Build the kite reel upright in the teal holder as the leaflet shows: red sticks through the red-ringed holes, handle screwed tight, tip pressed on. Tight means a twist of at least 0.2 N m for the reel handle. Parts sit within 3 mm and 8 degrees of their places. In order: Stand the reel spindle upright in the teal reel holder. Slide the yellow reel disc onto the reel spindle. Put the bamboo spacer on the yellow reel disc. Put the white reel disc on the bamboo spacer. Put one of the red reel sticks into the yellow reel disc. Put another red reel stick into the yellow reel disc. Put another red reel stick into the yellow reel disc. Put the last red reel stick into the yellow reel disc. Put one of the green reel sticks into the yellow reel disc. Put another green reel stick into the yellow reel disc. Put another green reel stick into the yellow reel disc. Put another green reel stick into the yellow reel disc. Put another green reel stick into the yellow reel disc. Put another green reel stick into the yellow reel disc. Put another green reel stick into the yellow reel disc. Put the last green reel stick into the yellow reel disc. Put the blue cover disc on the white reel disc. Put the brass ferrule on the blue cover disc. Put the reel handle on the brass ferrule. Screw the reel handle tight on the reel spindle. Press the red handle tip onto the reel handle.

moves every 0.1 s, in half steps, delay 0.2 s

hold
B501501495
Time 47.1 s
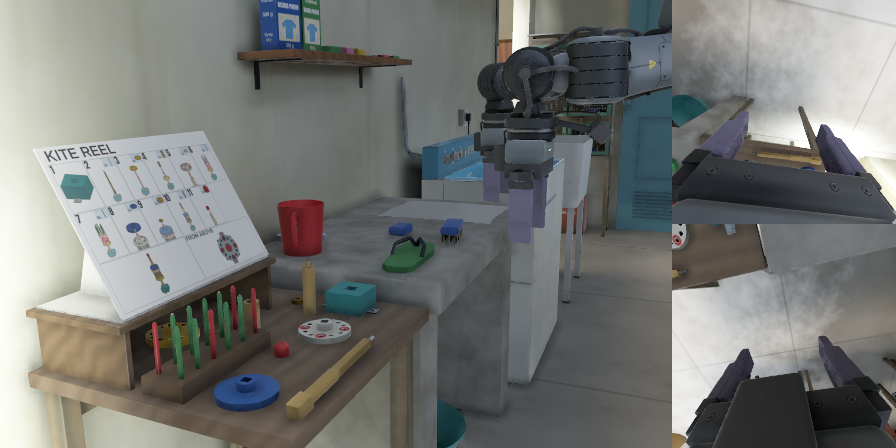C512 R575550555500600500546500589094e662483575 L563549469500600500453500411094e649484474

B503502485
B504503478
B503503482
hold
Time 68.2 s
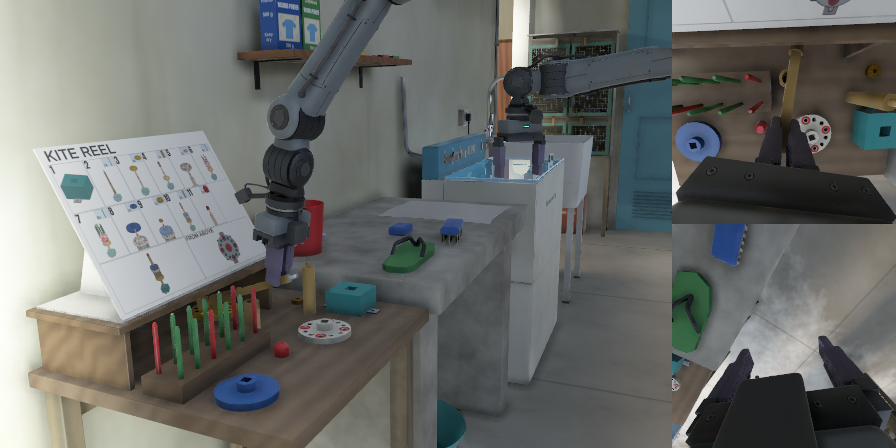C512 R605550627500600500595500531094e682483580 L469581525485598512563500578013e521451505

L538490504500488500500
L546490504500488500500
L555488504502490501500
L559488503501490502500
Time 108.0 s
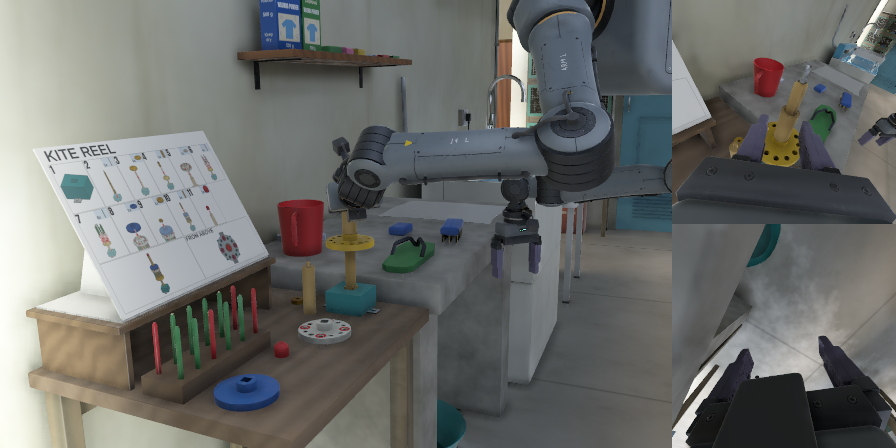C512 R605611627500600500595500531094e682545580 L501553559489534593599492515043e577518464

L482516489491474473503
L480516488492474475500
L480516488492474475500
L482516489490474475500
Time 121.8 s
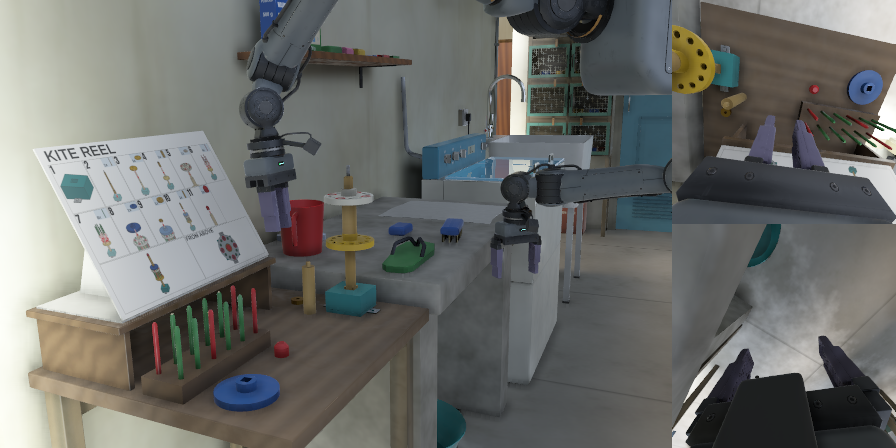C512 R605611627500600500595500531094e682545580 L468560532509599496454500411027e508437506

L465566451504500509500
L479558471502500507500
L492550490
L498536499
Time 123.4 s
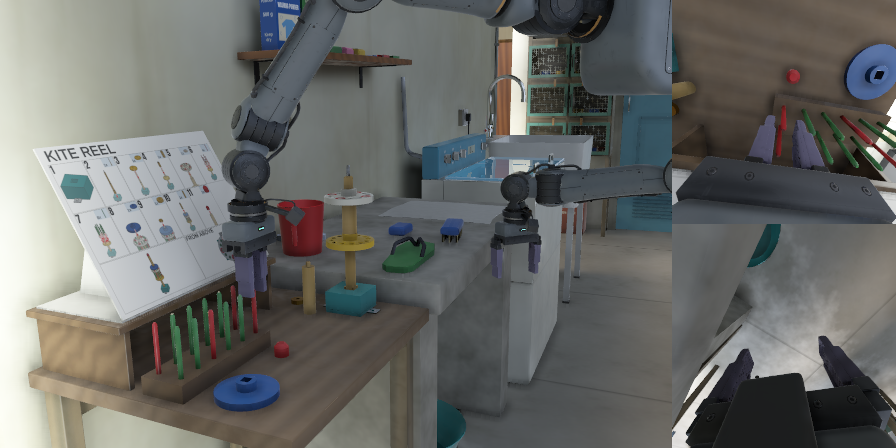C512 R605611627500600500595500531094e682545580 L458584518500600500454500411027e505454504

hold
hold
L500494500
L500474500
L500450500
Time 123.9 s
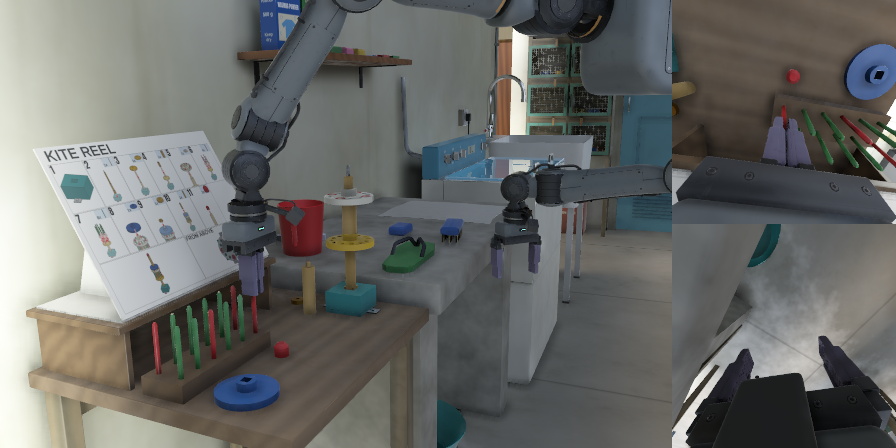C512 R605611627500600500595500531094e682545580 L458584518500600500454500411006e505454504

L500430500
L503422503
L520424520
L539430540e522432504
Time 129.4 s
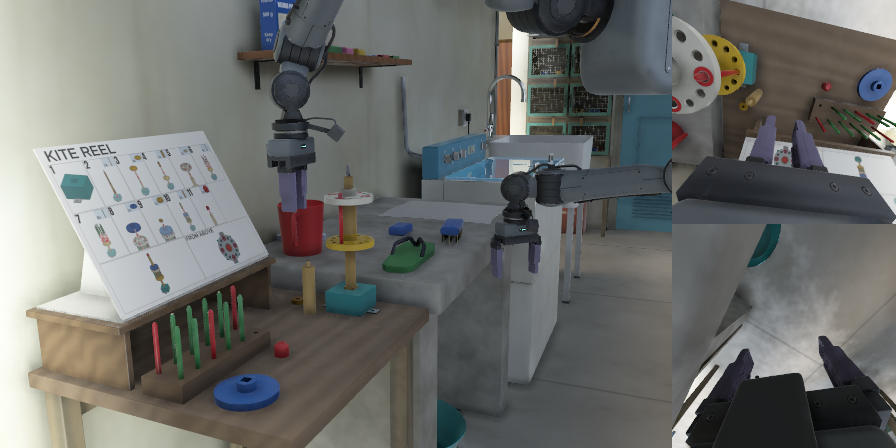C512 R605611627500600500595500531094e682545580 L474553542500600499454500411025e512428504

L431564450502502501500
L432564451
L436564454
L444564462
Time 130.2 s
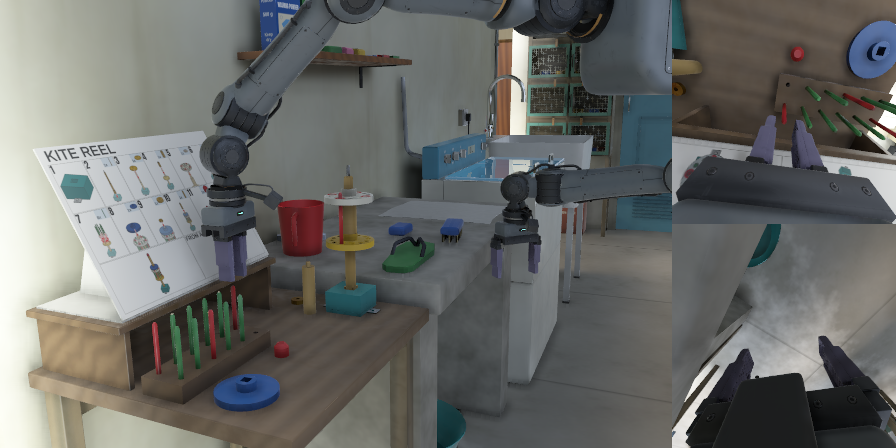C512 R605611627500600500595500531094e682545580 L449579523501600500454501411025e504457506

L499512502
hold
hold
hold
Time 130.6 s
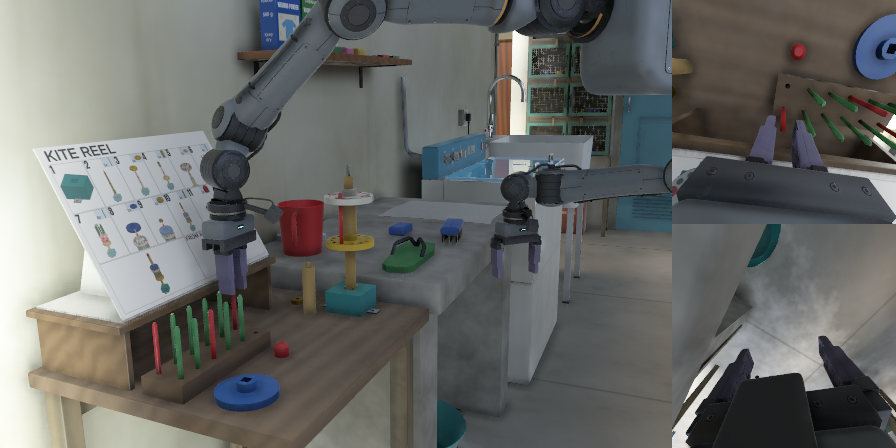C512 R605611627500600500595500531094e682545580 L449584523500600500454500411025e504463506

hold
L500500500500500500475
hold
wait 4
L500486500
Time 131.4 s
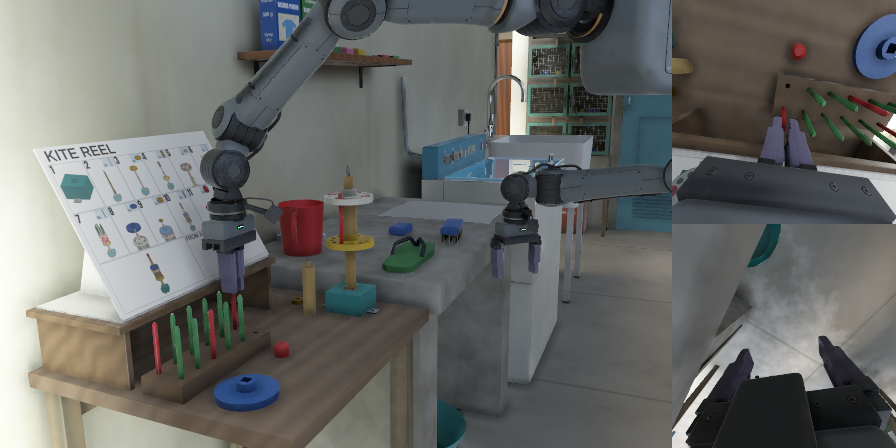C512 R605611627500600500595500531094e682545580 L449584523500600500454500411007e504463506

L500460500
L498438501
L500424500
L511422513
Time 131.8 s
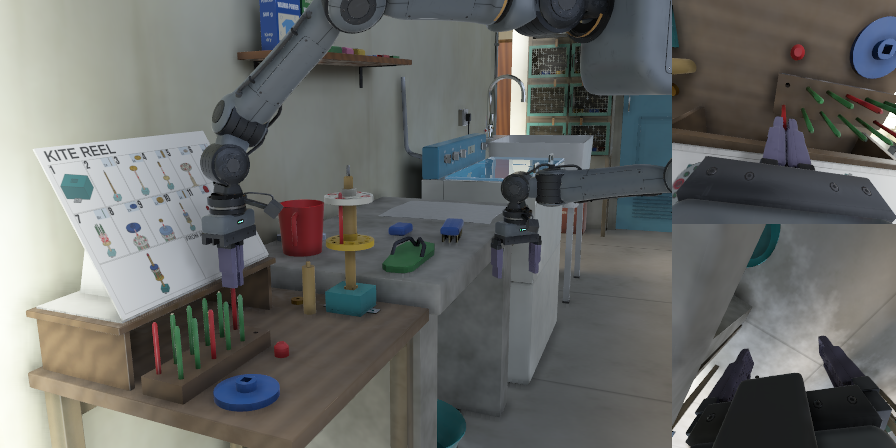C512 R606611627500600500595500531094e682545580 L449580523500600500454500411006e504459506

L529428533
L542434551e516434500
L548434559e518436503
L552434562
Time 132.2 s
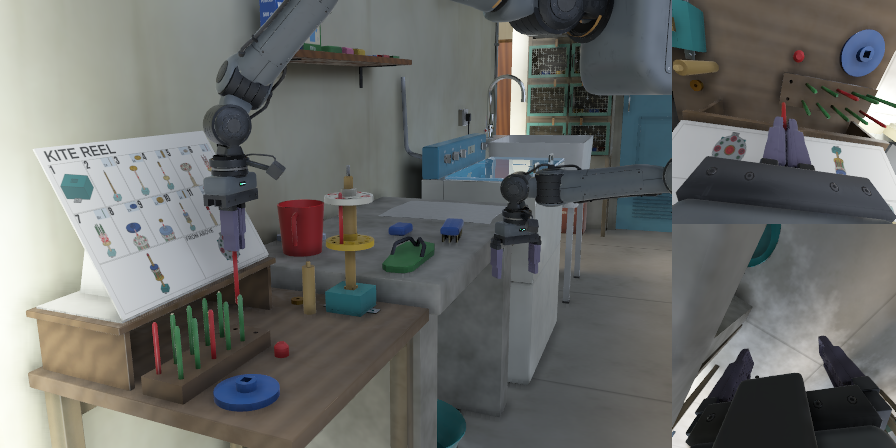C512 R605611627500600500595500531094e682545580 L451563526500600500454500411006e506444505

L551434563
L552436562
L550434561
L550434561
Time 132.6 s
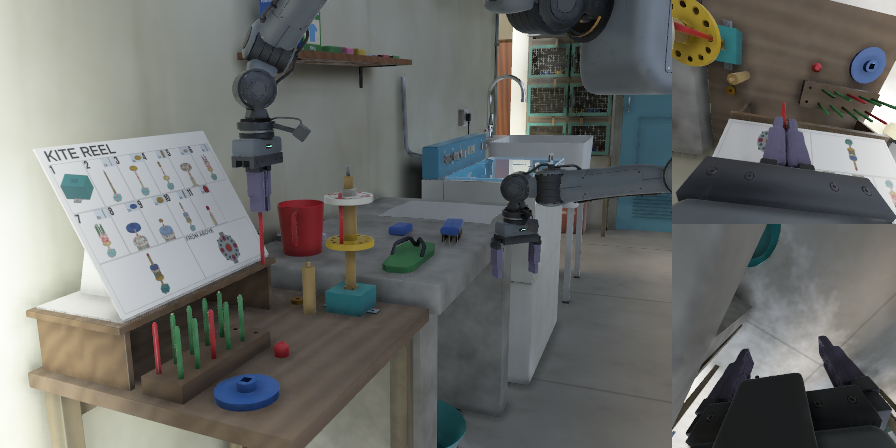C512 R605611627500600500595500531094e682544580 L462548540500600500454500411006e511431505

L549436563
L551436563e516468510
L552434562500498500500
L555440558
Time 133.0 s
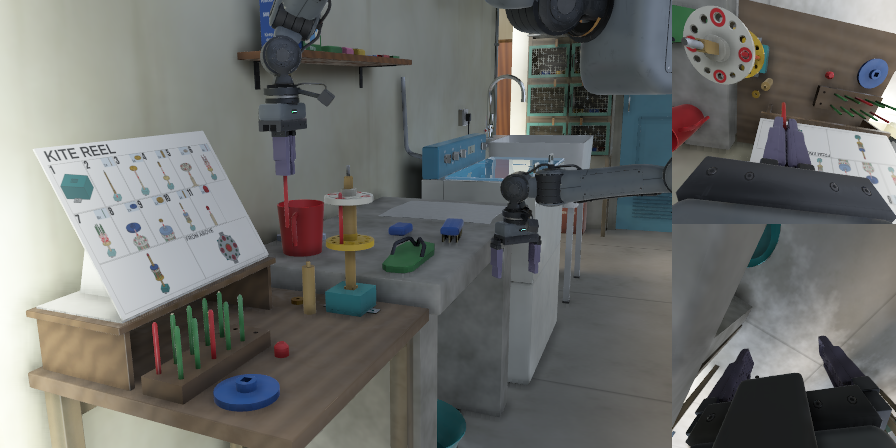C512 R605611627500600500595500531094e682544580 L473534553500600500454500411006e515423505

L560448555
L569462550
L581476545e507486512
L584492535
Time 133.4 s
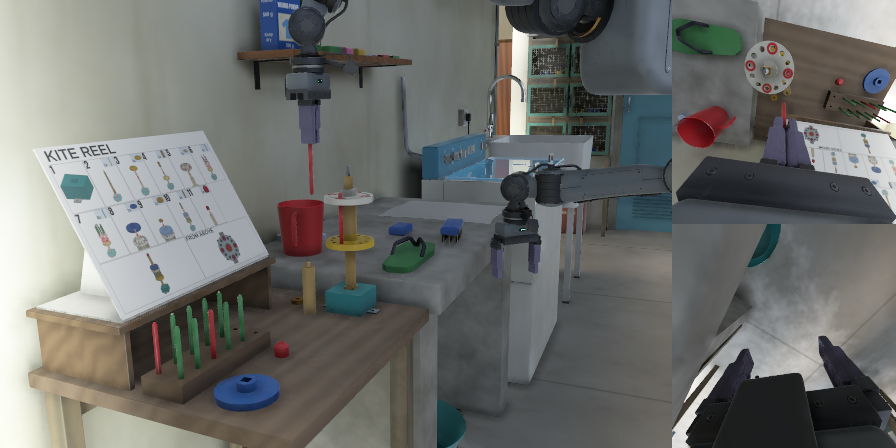C512 R605611627500600500595500531094e682545580 L486521566499600500455500411006e518417507

L578504527
L557514519
L527522509
L506518502
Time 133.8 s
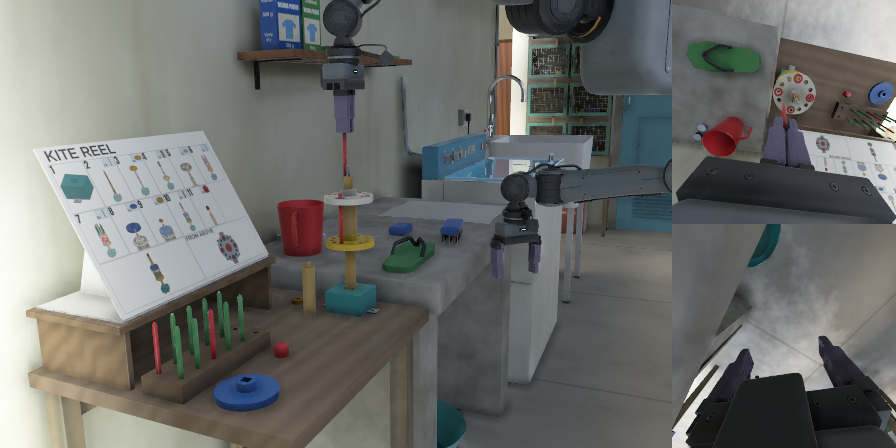C512 R605611627500600500595500531094e682545580 L503518574499600500454500411006e518415508

L500508500
hold
hold
L501504498
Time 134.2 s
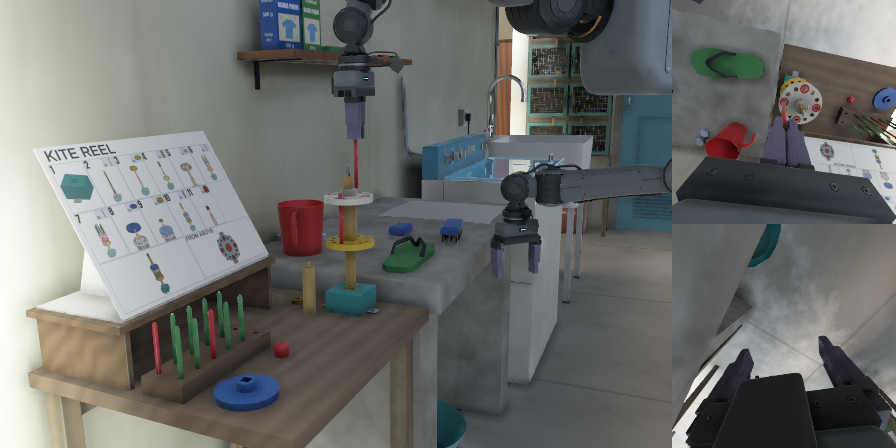C512 R605611627500600500595500531094e682545580 L507521576500600500455500411006e517417510

L501510498
L501516498
L500524500
L500544500
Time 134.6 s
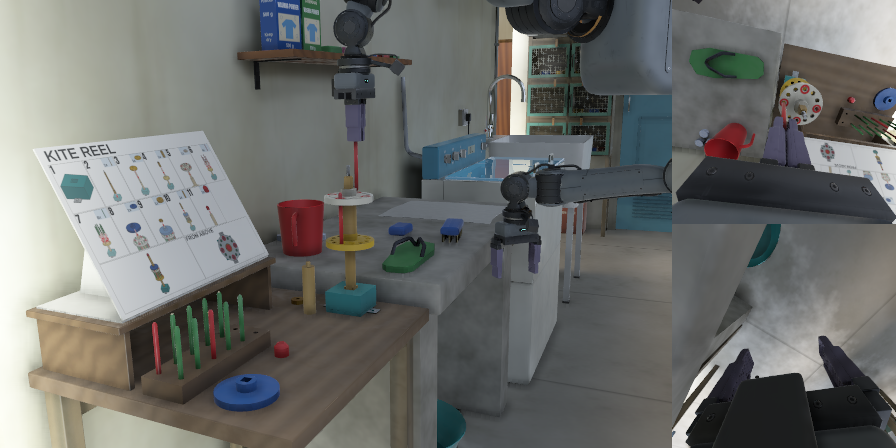C512 R605611627500600500595500531094e682545580 L507523575500600500454500411006e516418510

L500566500e476532520
L500578500e473540524
L500578500500502500500
L500562500
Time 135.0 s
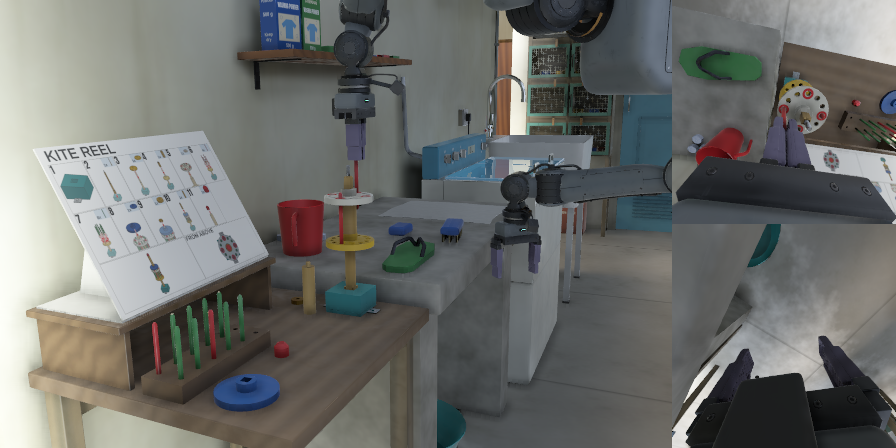C512 R605611627500600500595500531094e682544580 L507534575500600500454500411006e513423512

L500544500500500500500
L500528500
L500516500
L500508500
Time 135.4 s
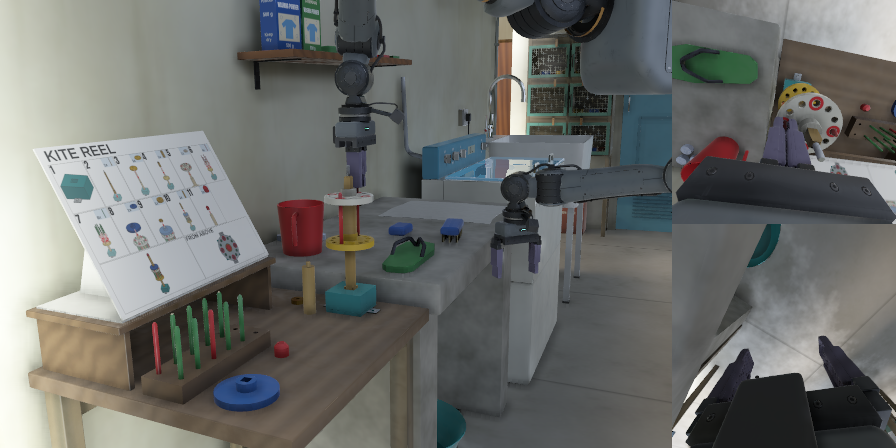C512 R605611627500600500595500531094e682544580 L507547575500600500454500411006e508432516

hold
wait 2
L500498500500500500511
hold
hold
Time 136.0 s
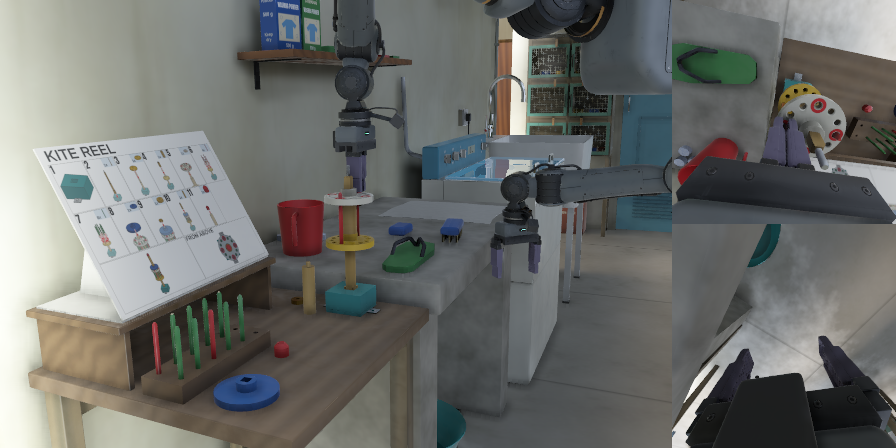C512 R605611627500600500595500531094e682544580 L507548575500600500454500411006e507434516

hold
hold
hold
L500488500
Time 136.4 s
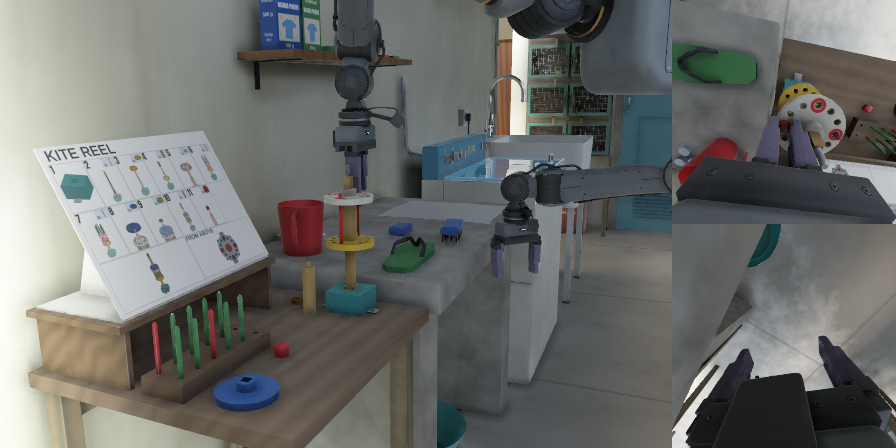C512 R605611627500600500595500531094e682544580 L507548575500600500454500411017e507434516

L500468500
L499442498
L495420495500502500500e532440480
L483426477500508500500e539440471
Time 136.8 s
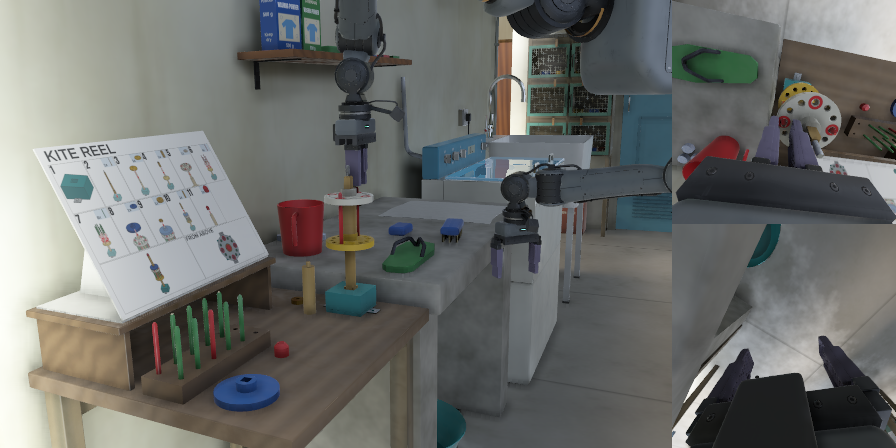C512 R605611627500600500595500531094e682544580 L507543575500600500454500411017e508431515

L462456450500518500500e538454460
L447484428501526498500e534466459
L439500417498528499500
L439512417500528500500
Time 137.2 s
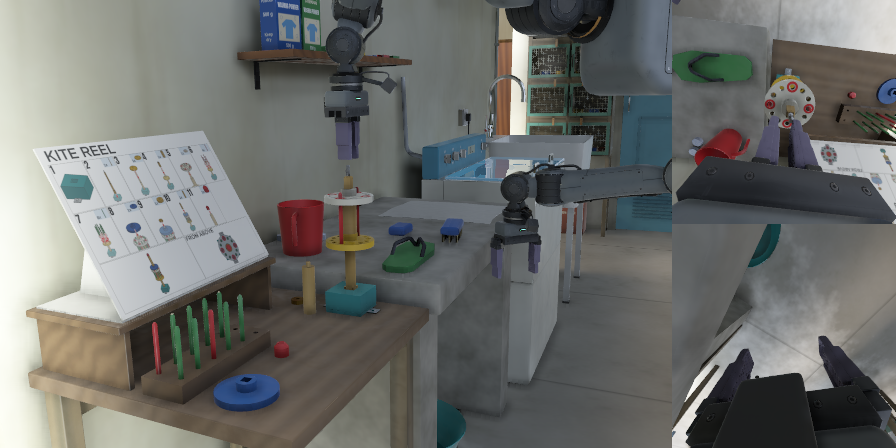C512 R605611627500600500595500531094e682545580 L501530568500600500445500416017e516420508

L441524420500530500500
L443536420499530502503
L444546423500528500500
L446552425500526500500
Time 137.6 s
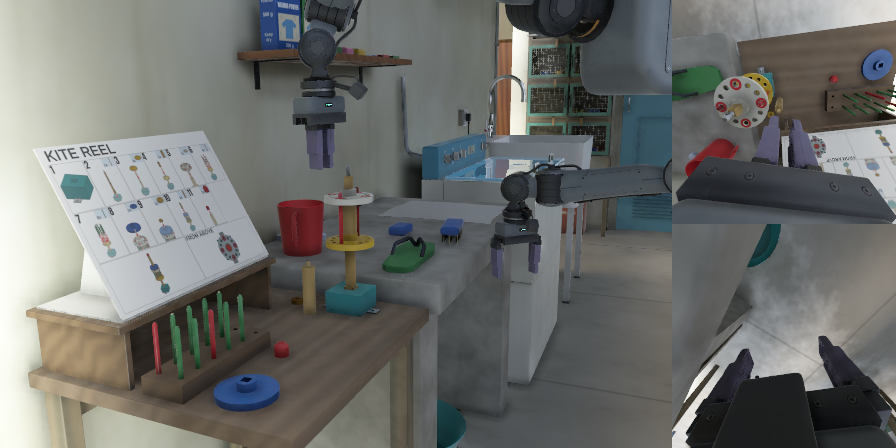C512 R605611627500600500595500531094e682545580 L488534550500600500428500430017e520416502

L446554425499526502500e484520506
L446552425499526502504
L445552427500528500500
L443554427500528500500
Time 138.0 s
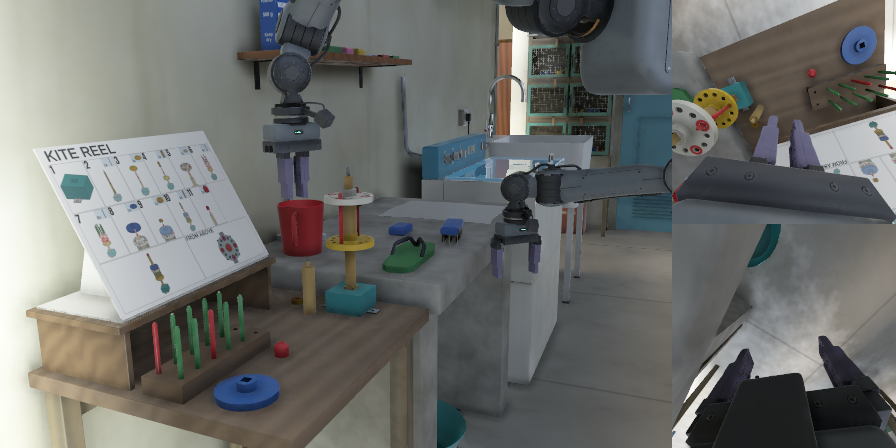C512 R605611627500600500595500531094e682545580 L476546533500600500416500446021e518420501

L446554425499526502500
L446552425499526502500
L445552427500526500500
L446552425500526500504
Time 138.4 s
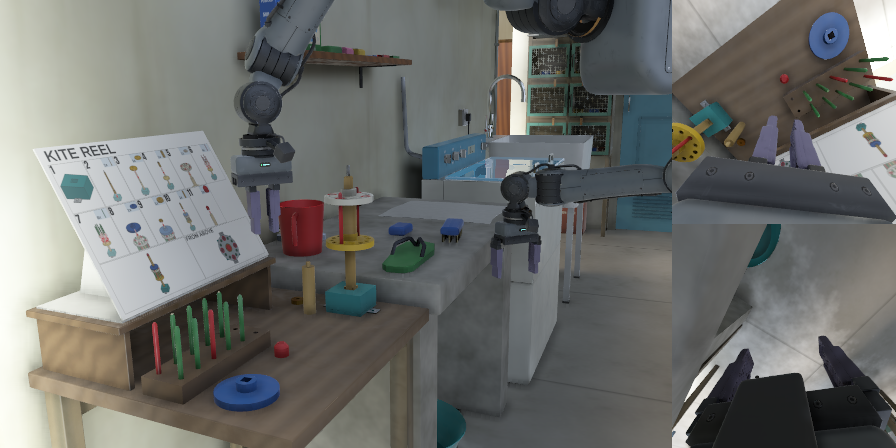C512 R605611627500600500595500531094e682544580 L465556518501600500407501463021e513428502

L446554425499526502500
L447554428499526502500
L451552435499524502500
L463550453499518502500
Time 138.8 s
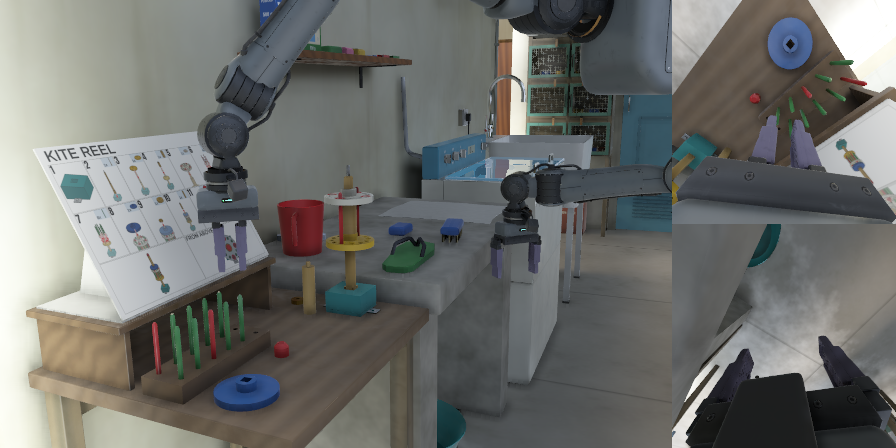C512 R605611627500600500595500531094e682544580 L451569500501600500401501485025e508442503

L481550476
L496542493500502500500
L500530500
L499516502
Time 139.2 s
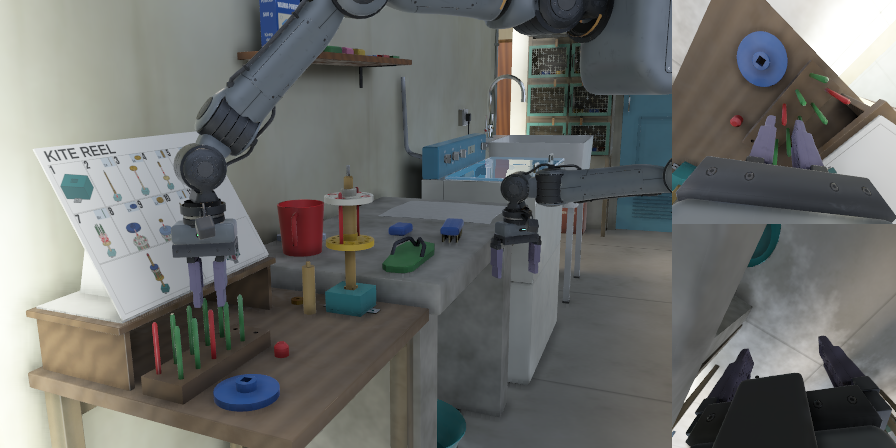C512 R605611627500600500595500531094e682544580 L445580491501600500400501496025e505458503

L499506502
L500502500
hold
L500500500
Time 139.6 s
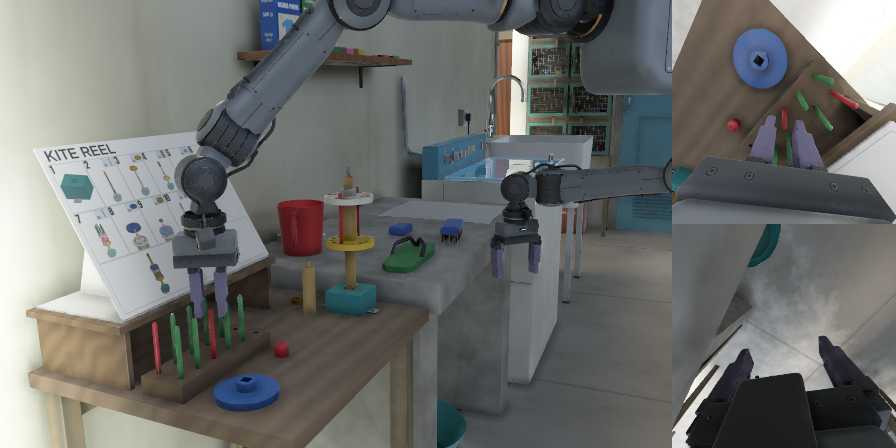C512 R605611627500600500595500531094e682544580 L445583491501600500400501496025e505462503

L500500500500500500475
hold
hold
hold
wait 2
